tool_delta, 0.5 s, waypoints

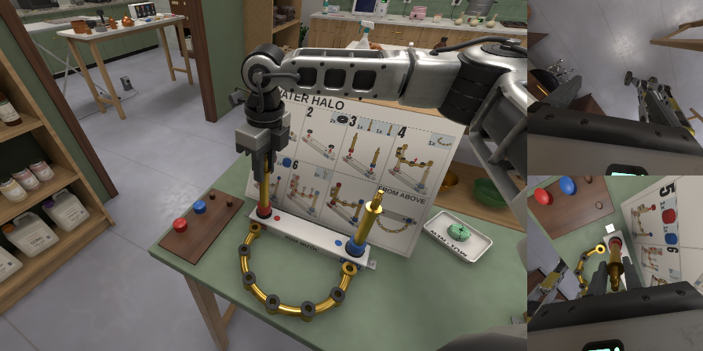R 1 331 388, 0 100 0, 59 0 81, 27. L -536 194 17, 0 100 0, 92 0 39, 110. Base. Head -23 41. Camera 1344, 0 66 75, 100 0 0

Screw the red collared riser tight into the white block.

R500500500500500621473 L500500500 B500500500 E501500
